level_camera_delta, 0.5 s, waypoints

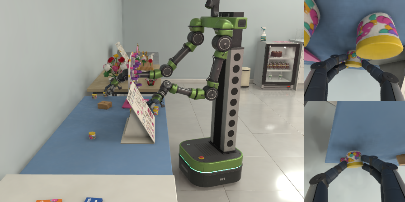R -392 660 2428, -62 67 -41, 55 0 -84, 31, tips 0 -24 145, 12 24 146, -12 24 147. L -49 674 2000, -73 67 -14, 18 0 -98, 31, tips 0 23 145, 12 -25 146, -12 -25 146. Base. Camera 706, 0 29 96, 100 0 0

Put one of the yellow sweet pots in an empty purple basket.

R600460530499500500485t500511497i500492498m500490498 L500420540500500500485t500490497i500508498m500510497 B500500500
